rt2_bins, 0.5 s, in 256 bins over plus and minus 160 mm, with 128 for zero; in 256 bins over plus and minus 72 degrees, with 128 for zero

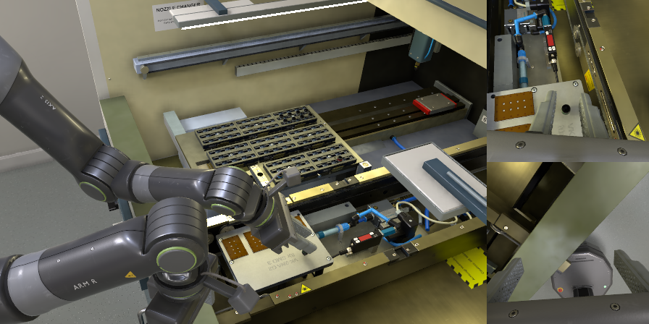R 596 66 1034, 0 0 -100, 0 -100 0, 110. L 697 347 970, 61 36 -71, 50 -86 0, 27. Camera 780 -203 1618, -28 71 -64, 93 38 1

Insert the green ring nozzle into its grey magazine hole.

0 128 128 128 128 128 128 0 128 128 117 128 128 128 192
